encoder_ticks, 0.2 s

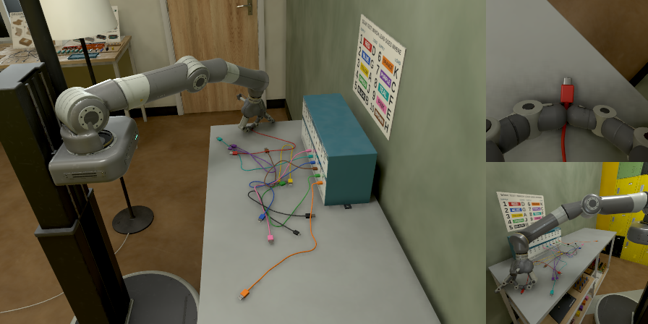R joints -39 85 19 34 -23 68 -17, 559 595 5, -13 23 -96, 76 65 5, 0, tips 0 -12 158, 30 122 159, 0 9 160, -30 121 160. Torso joints 890. Base. Camera 510 -1015 893, 0 83 -55, 100 -4 -5
1600,3018,2259,2435,1789,2822,1855,0,0,-12,158,30,122,159,0,9,160,-30,121,160,890,0,0,2048

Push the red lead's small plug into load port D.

1601,3016,2259,2437,1789,2822,1855,0,0,-13,158,30,125,156,0,3,160,-30,124,157,890,0,0,2048
